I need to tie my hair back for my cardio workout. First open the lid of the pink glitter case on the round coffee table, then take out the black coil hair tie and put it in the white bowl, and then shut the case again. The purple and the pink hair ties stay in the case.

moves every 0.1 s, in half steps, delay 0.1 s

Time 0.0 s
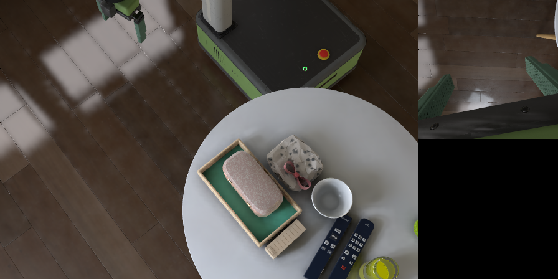C572 R423814432495600496580502441110e448747448

hold
R507500487497484500500
R519498468493460499500
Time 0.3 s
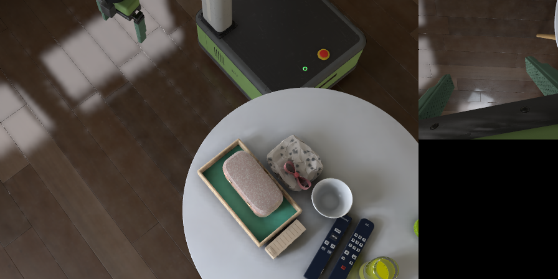C572 R423814431495600495581501442110e448747448

R531498450489436497500
R540496438484420499500
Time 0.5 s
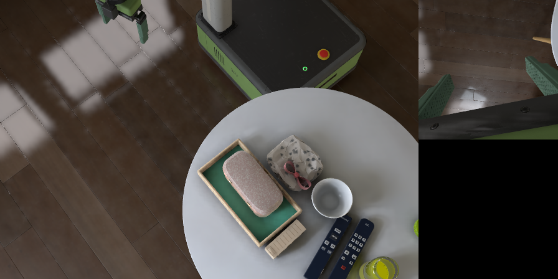C572 R426814428497600492589500455110e449747447

R545494432483410500500
R549492428480406503500
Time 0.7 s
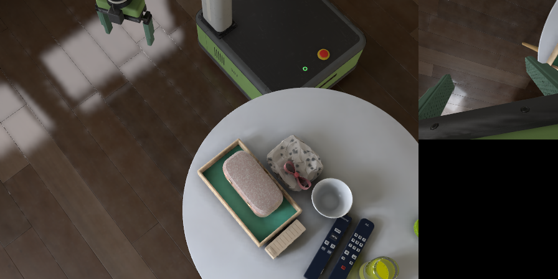C572 R430814421500599486599498485110e450747445

R552490425478402506500
R556488424475398509500
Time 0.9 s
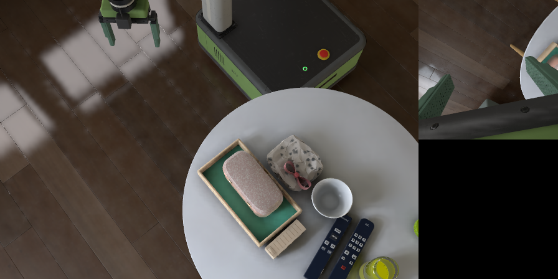C572 R434813415503598480599500513110e452747443

R558486422472394512500
R560482422471392513500
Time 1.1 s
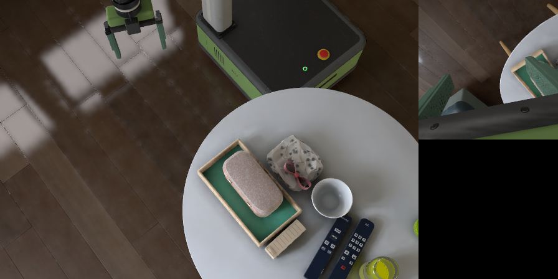C572 R438812410505597476594503534110e454747441

R565480421468392516500
R566478422464390521500
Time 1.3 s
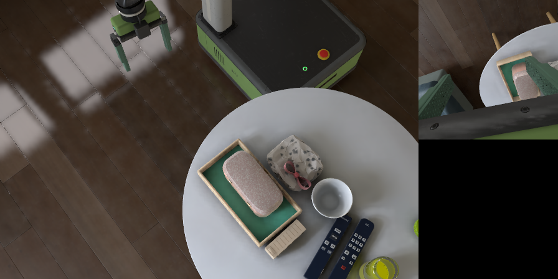C572 R443811404510595470579511561110e456747439

R568476423461390524500
R569472425458390526500
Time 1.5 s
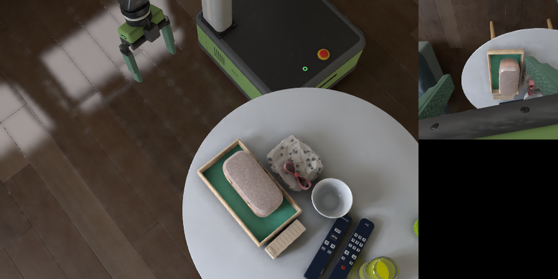C572 R448809398514592464556523580110e458747438

R569470425455392529500
R572466425451394534500
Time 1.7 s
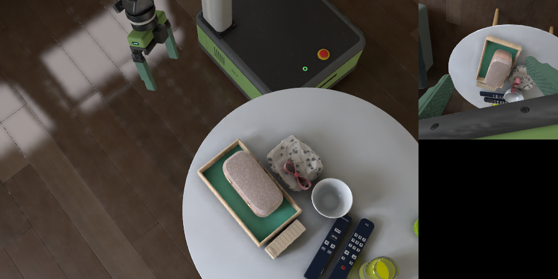C572 R454807392519589458527536589110e460747436

R572464428449396537500
R572462430447398538500
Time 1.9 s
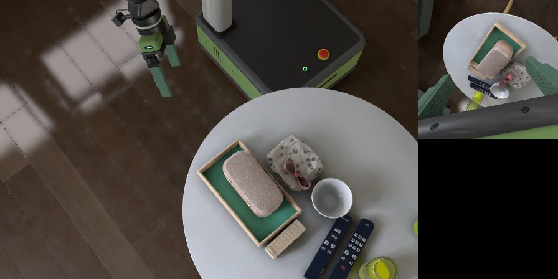C572 R461804384525584451489553584110e463748434

R572460433446400542500
R572458436444404544500
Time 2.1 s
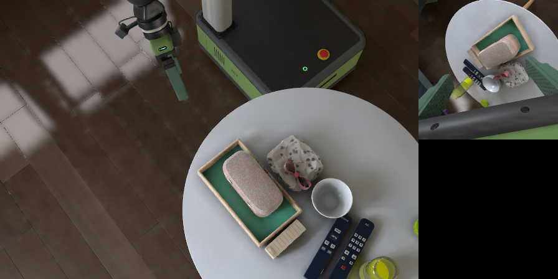C572 R466801380529580448467560573110e465748432

R571456440443408545500
R571456443440414545500
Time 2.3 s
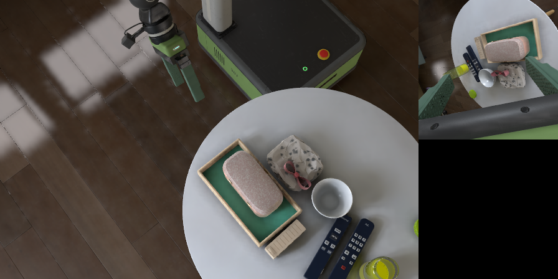C572 R471798375533576444442564551110e467747430

R567454447439418547500
R567454450439422547500
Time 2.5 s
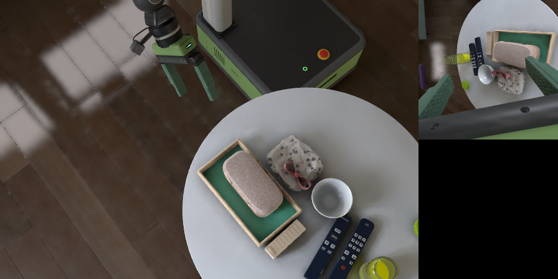C572 R478794370539569439422560518110e469748429

R564454453439428547500
R563454457439432547500
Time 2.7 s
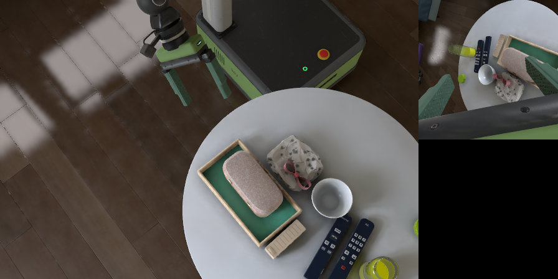C572 R482791367542565437415553498110e471747427

R560456460440438545500
R556456465440442545500
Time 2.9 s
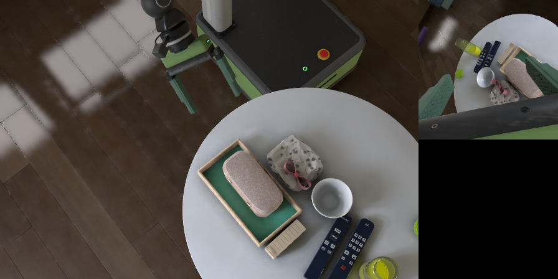C572 R487788363546560434412539474110e473747426

R552458466443448542500
R549458469444452541500
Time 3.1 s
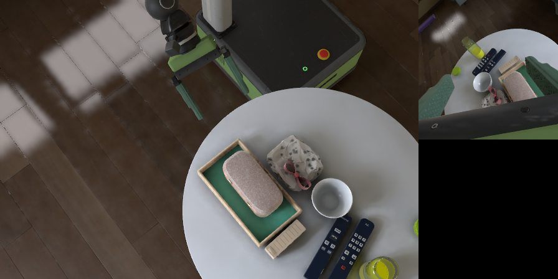C572 R492784361549555432413522455110e475747425

R538466478457464531500
R522478488472478518500
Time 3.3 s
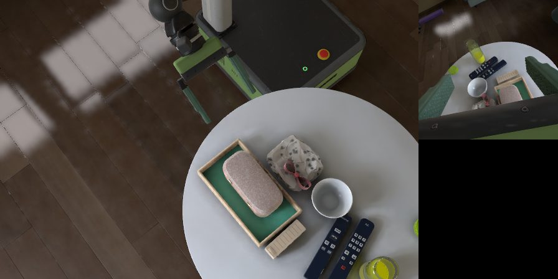C572 R495781358552551431418506443110e477747424

R510490496
hold
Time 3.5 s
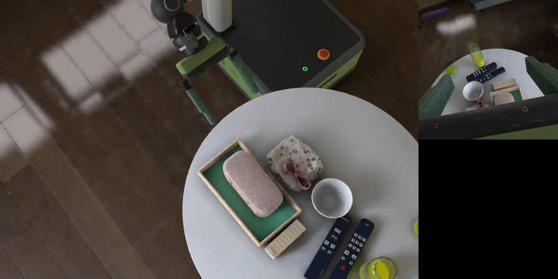C572 R496780358553549431420501440110e477747423

hold
hold
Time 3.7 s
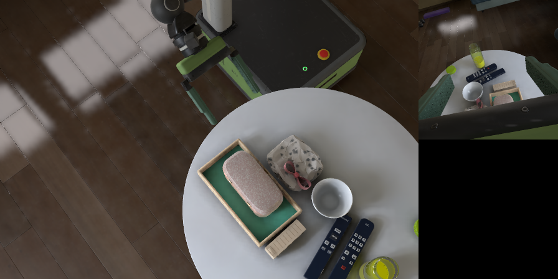C572 R496780358553549431420500439110e477747423

hold
R500504500
R500512500
R500520500e501520501
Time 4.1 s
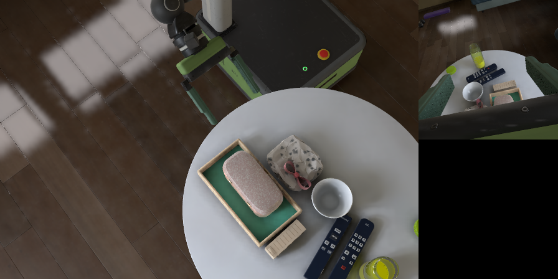C572 R496780358553548430420500439110e477748423

R500528500e501528501
R500536500e501536501
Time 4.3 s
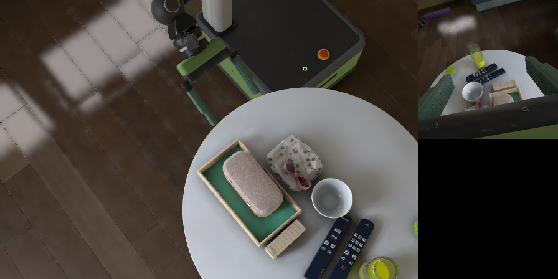C572 R496782358553548430420500439110e477750423

R500546500e501544501
R500554500e503552500
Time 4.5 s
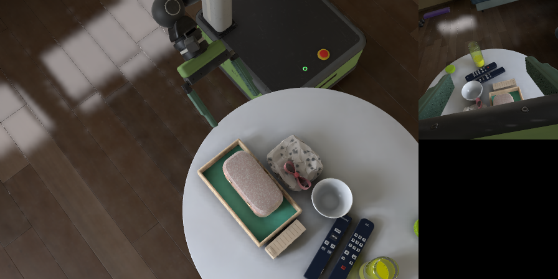C572 R496787358553548430420500439110e477753423

R500562500e501556499
R500570500e503558497
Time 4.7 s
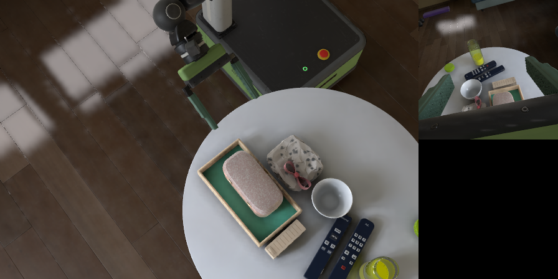C572 R496791358553548430420500439110e477758423

R500574500e504560496
R501572499e503560497
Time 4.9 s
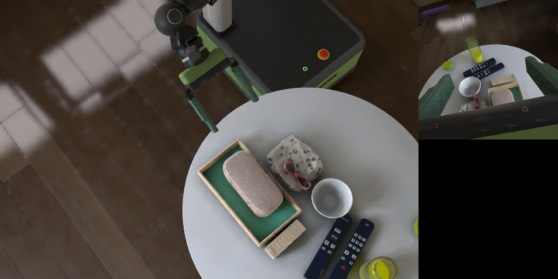C572 R496798358553550431420500439110e477763423

R501570499e503560497
R500566500e501560499
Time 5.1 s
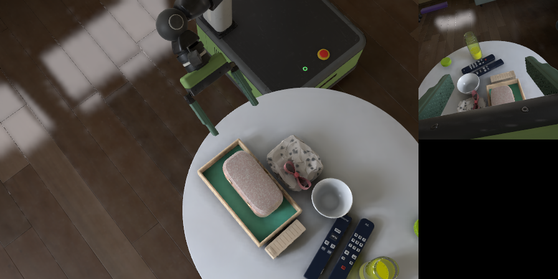C572 R497803358553550431420500439110e477768423

R500564500e501560501
R500566500e500560500
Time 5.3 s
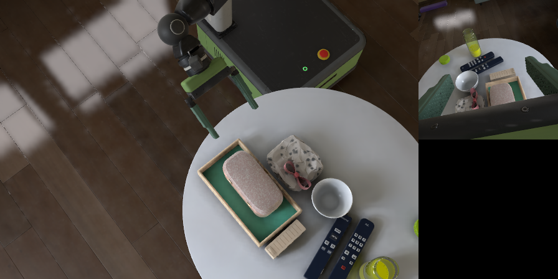C572 R496807358553550431420500439110e477773423

R500566500e501560499
R500566500e501560499
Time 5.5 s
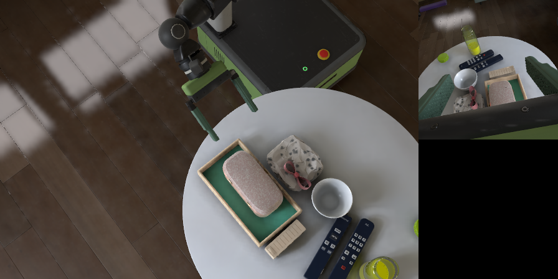C572 R496812358553550431420500439110e477778423

R500566500e503560500
R500566500e503560500
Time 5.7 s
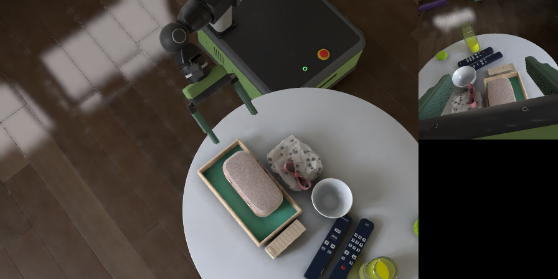C572 R496817358553550431420500439110e477783423

R500564500e501560501
R500564500e501560501
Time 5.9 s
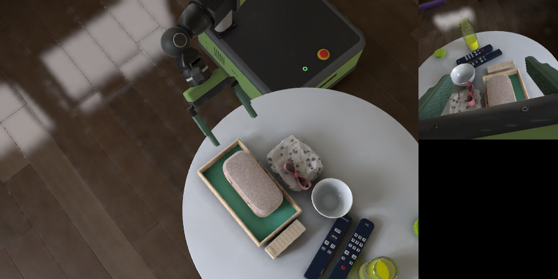C572 R496823358553550431420500439110e477788423

R500564500e503560500
R500566500e501560499
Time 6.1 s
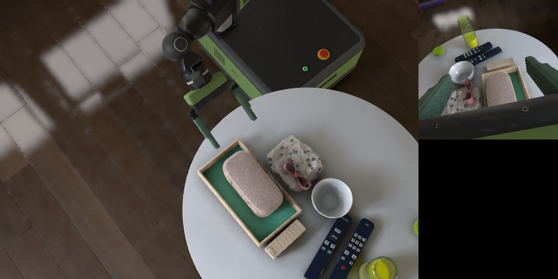C572 R496828358553550431420500439110e477793423

R500568500e501560499
R500564500e503560500
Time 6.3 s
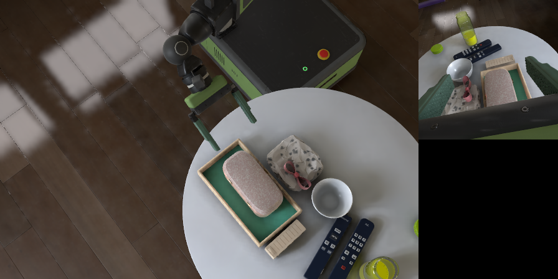C572 R496832358553550431420500439110e477798423

R501564499e503560500
R501564499e501560501
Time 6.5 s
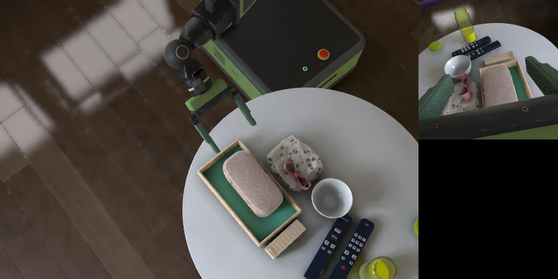C572 R496838358553550431420500439110e477803423

R500568500e501560499
R500566500e503560500
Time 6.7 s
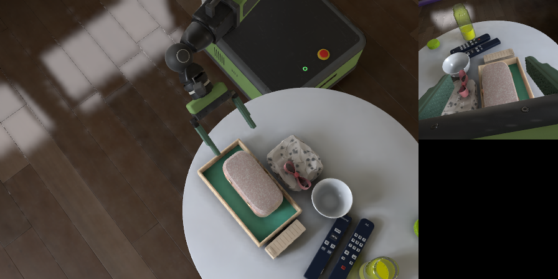C572 R497842358553550431420500439110e477808423

R500564500e501560501
R500566500e501560501
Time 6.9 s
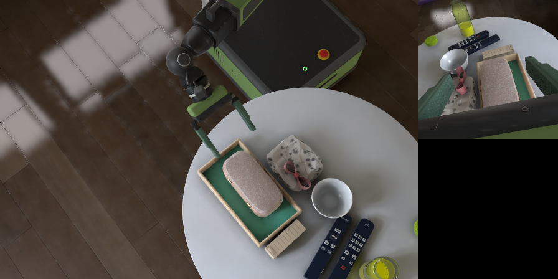C572 R497848358553550431420500439110e477813423

R500566500e501560499
R500566500e503560500
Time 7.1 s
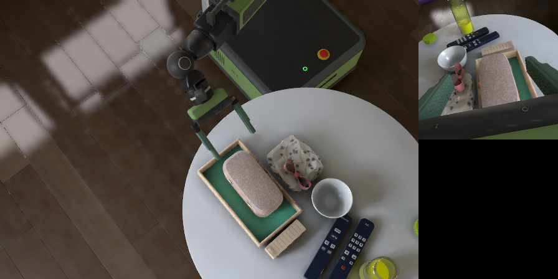C572 R496853358553550431420500439110e477818423

R500564500e501560501
R500564500e501560501
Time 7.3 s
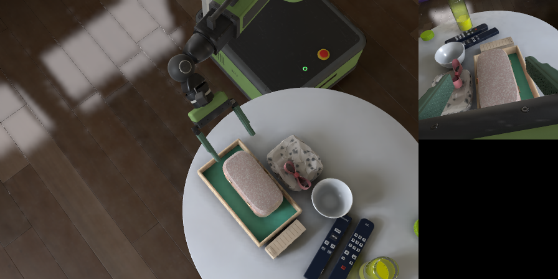C572 R496857358553550431420500439110e477823423

R500566500e503560500
R500566500e503560500
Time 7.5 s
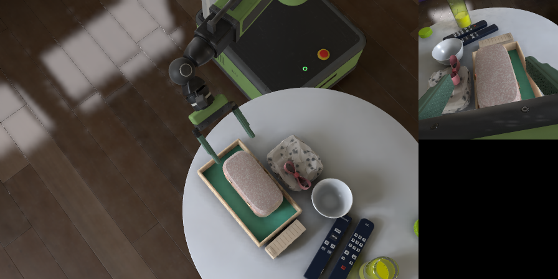C572 R496861358553550431420500439110e477828423

R500564500e501560501
R500560500e501560501
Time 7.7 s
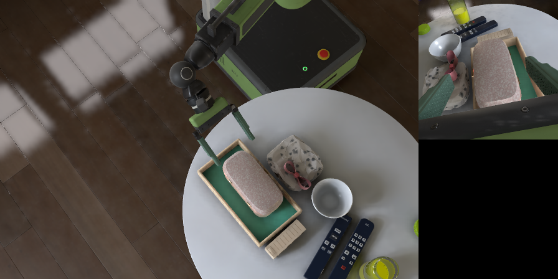C572 R496868358553550431420500439110e477833423

R500552500e500560503
R500544500e500552503
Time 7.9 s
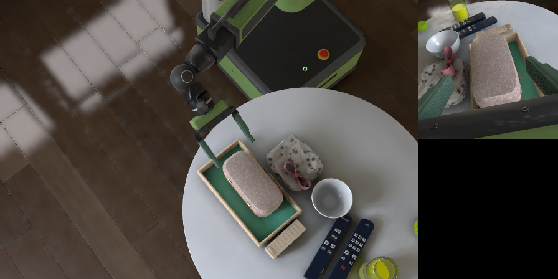C572 R496872358553549431420500439110e477838423

R500534500e500538503
R500524500e501524501
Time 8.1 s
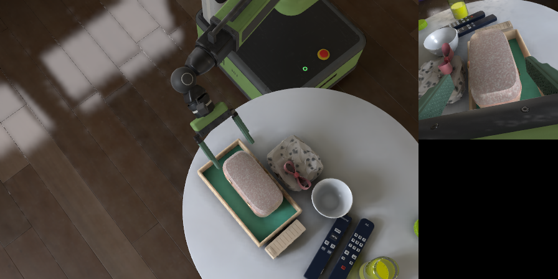C572 R496874358553548430420500439110e477842423

R500514500
hold
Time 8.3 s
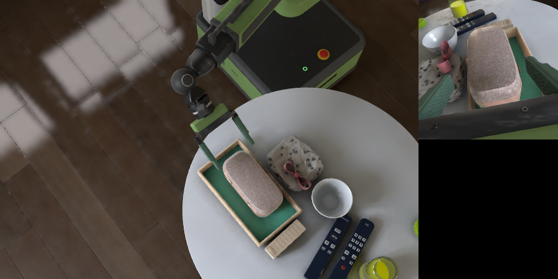C572 R496876358553548430420500439110e477843423

hold
hold
R515510476503500503500
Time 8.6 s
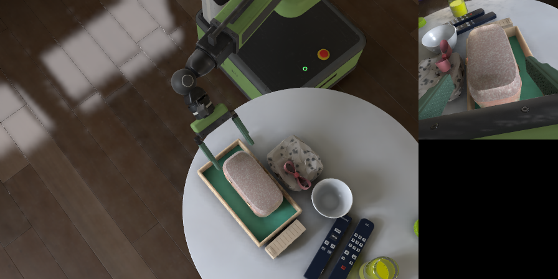C572 R496876358553548430420500439110e477843423

R531520453507502507500
R542528438510502510500
